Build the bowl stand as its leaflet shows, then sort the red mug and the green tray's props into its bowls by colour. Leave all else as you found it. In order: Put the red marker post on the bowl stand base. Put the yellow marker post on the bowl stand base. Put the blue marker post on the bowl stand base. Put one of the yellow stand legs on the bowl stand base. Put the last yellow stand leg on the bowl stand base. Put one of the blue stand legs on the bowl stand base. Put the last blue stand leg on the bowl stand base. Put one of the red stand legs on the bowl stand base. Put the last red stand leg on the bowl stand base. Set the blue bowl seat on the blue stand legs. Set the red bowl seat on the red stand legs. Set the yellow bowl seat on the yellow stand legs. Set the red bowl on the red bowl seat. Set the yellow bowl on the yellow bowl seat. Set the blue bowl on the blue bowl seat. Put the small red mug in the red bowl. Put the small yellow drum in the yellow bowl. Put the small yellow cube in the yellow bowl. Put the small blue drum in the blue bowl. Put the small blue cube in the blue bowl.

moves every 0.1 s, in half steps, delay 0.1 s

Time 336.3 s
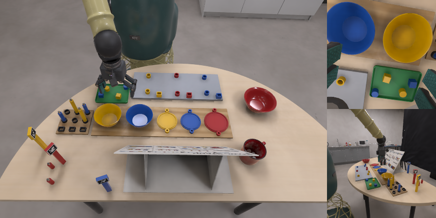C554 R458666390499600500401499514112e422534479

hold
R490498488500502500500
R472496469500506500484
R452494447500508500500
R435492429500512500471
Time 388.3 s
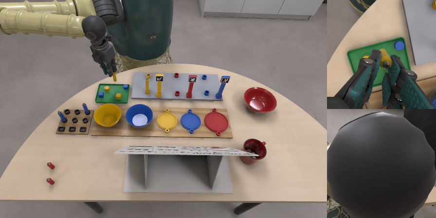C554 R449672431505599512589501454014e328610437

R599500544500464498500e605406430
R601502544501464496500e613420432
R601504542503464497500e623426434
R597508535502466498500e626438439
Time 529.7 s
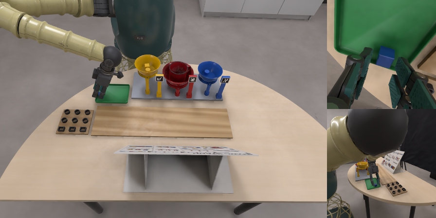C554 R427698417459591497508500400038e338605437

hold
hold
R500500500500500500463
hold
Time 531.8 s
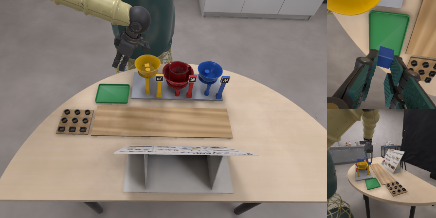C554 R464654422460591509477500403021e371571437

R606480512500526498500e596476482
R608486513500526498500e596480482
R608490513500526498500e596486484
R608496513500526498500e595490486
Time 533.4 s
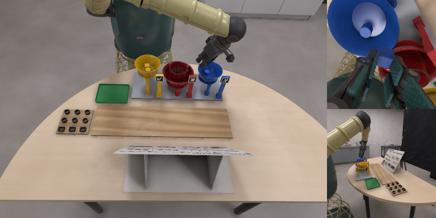C554 R555663434477591535416499446021e453576429

R550572505498512498500e549538492
R522566503e527532489
R506548501
R500526500500502500500
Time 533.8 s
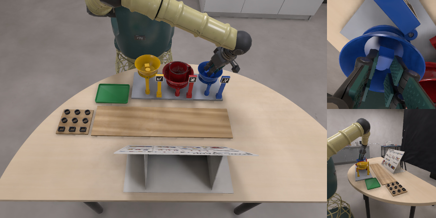C554 R562676435479591535413500450021e461583428

R498508498500502500500
hold
hold
R500500502500500500514
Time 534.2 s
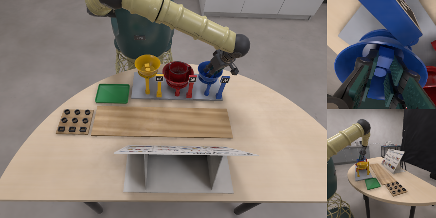C554 R562677435480591536413500451021e461583428

R500500500500500500508
R500500500
hold
hold
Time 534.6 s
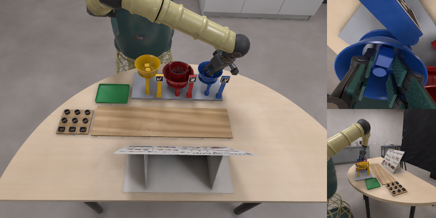C554 R562677435480591536413500451029e461583428

hold
R500478500
R498454502496500499500
R489434512487500493500e468446524
R483422521478500487500e451422537
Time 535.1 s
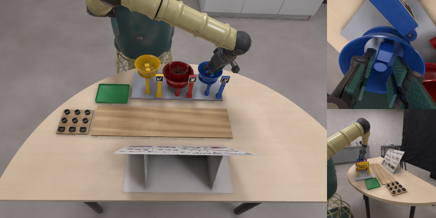C554 R562671435481592533413499451029e457577431

R480416524473500484500e446410552
R480420526471500484500e445412558
R482426525472500486500e447422558
R483430523474500486500e453430557
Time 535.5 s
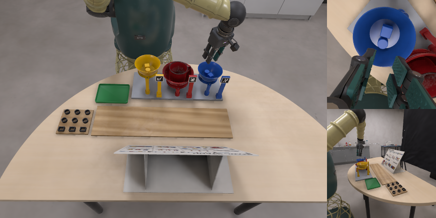C554 R557654441492599514413500451029e446558443

R486446517480500490500
R491464512488500491500
R497484505495500497500
R498496502498500500500
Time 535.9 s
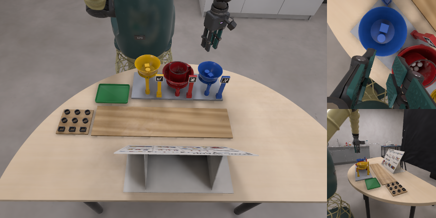C554 R555644444500600501413500451029e440549450

R500500500
hold
hold
hold
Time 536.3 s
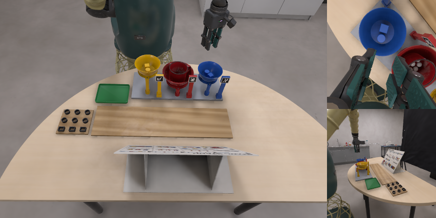C554 R555644444499600500413500451029e440549451

hold
hold
hold
hold
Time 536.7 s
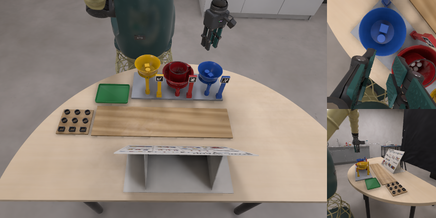C554 R555644444499600500413500451029e440549450

hold
hold
hold
hold
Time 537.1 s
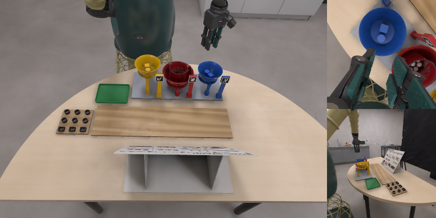C554 R555644444499600500413500451029e440549450

done
